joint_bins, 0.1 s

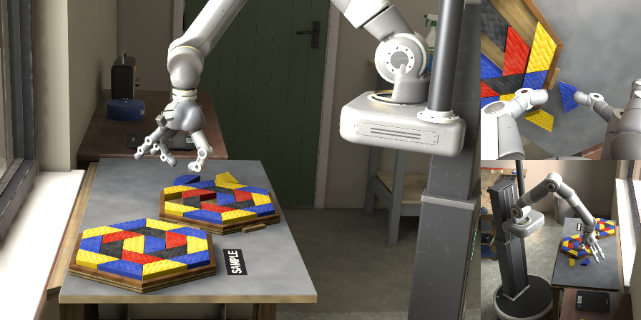R joints -5 41 18 108 -32 40 39, 553 179 911, 0 0 -100, 97 -23 0, 43, tips 0 -34 158, 30 124 157, 0 32 160, -30 125 157. Torso joints 836. Base. Camera -270 1809 1465, 36 -89 -28, -92 -39 5

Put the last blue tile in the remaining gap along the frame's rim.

134 130 129 128 126 127 116 71 128 128 128 128 128 128 128 128 128 128 128 128 128 128 128 128
